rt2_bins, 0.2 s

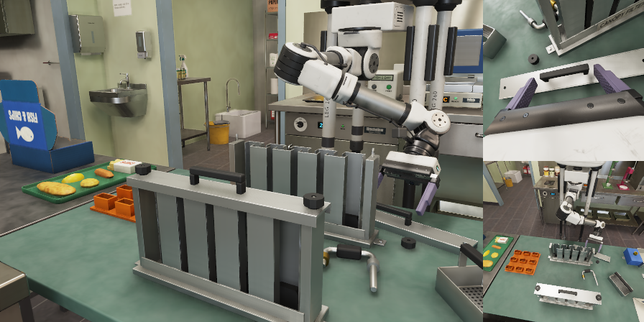R 634 265 51, 74 -10 -67, -16 -99 -3, 110. Base. Camera 1484 522 387, -75 -61 -27, -63 78 -3

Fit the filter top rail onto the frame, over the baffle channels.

0 136 126 120 128 128 128 0 128 128 128
